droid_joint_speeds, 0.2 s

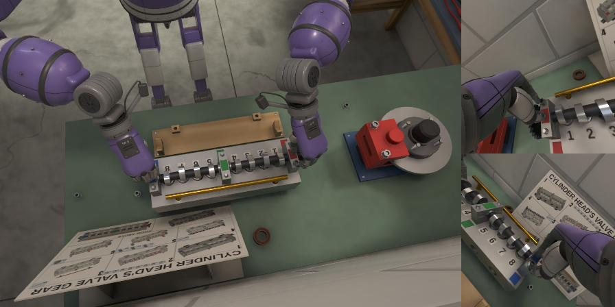R joints 115 37 -102 97 62 -56 55, 580 -80 159, 0 0 -100, 96 29 0, 10, tips 13 28 124, 15 63 125, 6 43 74, -10 40 66. L joints 110 52 -94 90 56 -66 65, 613 284 159, 0 0 -100, -95 -30 0, 9, tips 14 -30 125, 15 -65 126, 6 -44 74, -10 -40 66. Torso joints 471. Base. Camera 843 51 868, -35 9 -93, 19 98 3

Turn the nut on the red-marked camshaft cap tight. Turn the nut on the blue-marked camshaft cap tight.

[0.01, -0.04, 0.03, 0.30, -0.17, -0.19, 0.34, 0.91, 0.000, 0.000, 0.000, 0.000, 0.000, 0.000, 0.000, 0.000, 0.000, 0.000, 0.000, 0.000, 0.10, -0.31, -0.10, -0.30, 0.07, 0.02, 0.03, 0.92, 0.000, 0.000, 0.000, 0.000, 0.000, 0.000, 0.000, 0.000, 0.000, 0.000, 0.000, 0.000, -0.004, 0.000, 0.000, 0.00]
